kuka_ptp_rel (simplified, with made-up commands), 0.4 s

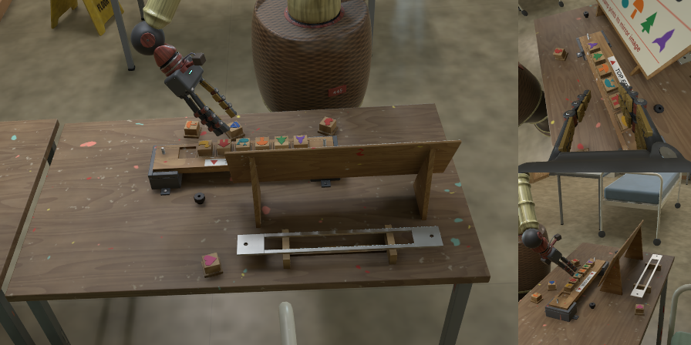R joints 68 11 55 72 38 68 39, 361 -402 142, 41 48 -77, 77 -64 1, 58. Torso joints 256. Base. Camera 1591 -682 1160, -69 20 -70, 34 94 -7

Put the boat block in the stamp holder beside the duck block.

PTP_REL {A1 6.77, A2 -18.77, A3 9.96, A4 19.83, A5 20.14, A6 -17.58, A7 1.62}
GRIP(57.9)
